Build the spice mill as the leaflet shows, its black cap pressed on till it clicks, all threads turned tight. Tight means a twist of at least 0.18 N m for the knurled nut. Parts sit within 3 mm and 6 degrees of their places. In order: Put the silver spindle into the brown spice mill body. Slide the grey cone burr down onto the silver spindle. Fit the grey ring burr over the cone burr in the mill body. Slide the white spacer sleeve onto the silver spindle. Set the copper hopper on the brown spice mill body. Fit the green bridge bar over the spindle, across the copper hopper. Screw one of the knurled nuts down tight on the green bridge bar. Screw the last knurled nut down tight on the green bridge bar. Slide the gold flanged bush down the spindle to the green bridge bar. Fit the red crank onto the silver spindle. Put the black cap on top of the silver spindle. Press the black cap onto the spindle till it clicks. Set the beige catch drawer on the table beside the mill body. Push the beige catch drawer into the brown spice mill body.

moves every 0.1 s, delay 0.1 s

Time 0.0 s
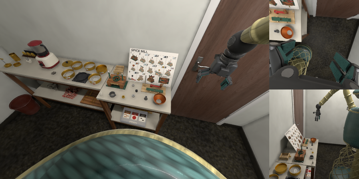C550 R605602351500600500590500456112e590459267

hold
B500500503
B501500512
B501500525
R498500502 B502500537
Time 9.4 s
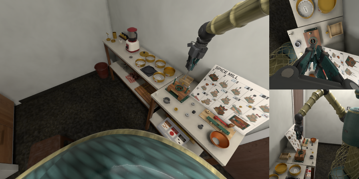C550 R597612399500600500600500510007e598486300

R500544500e502521518
R500537498e502518514
R500524499
R500514499
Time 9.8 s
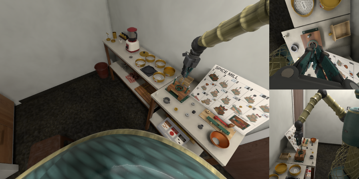C550 R596630400499600500600501510007e599494307

R500506500
hold
hold
hold
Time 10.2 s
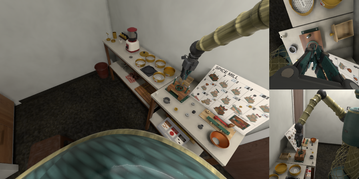C550 R596634400499600500600501510007e599497309

R499500499
R498502497
R497503497
R498504498500501500500
R499505499
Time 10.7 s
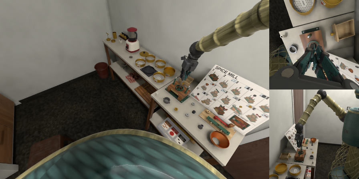C550 R595635399499600500600500510007e599496309

R500505500
R500505500
R499506499
R499505499
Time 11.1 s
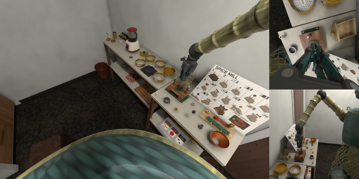C550 R595638399500600500600500509007e598497310

R499505500
R500505500
R500506500
hold
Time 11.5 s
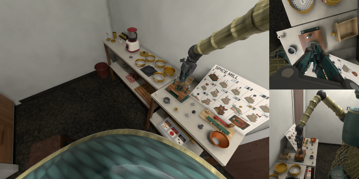C550 R596640399500600500600500509007e598499311

R500500500
R499500500
hold
hold
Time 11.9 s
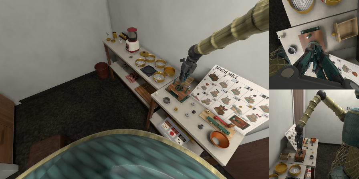C550 R595640399500600500600500509007e598499311

hold
hold
R499500500500500500512
hold
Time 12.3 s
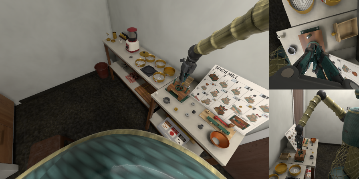C550 R595640399500600500600500509007e598499311

hold
hold
R500499500
R500495500
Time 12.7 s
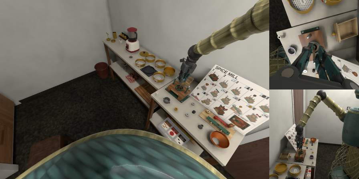C550 R595640399500600500600500509019e598499312

R500488500
R500478499
R500469498500500500524
R501471492
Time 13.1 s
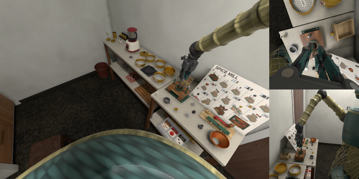C550 R595633399500600500600500509019e598496309

R504479484
R508493473
R511505462
R512513452
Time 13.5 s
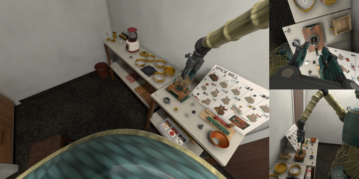C550 R598627390500600500600500509043e599488302

R514516445
R515516444
R515517442
R515517443
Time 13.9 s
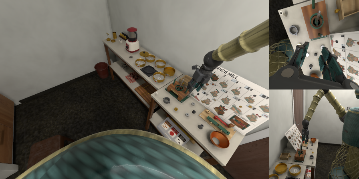C550 R605634366500600501600500509043e604481292

R515517443
R515516443e515494481
R514516443499500500500e515496483
R514516445e511497487
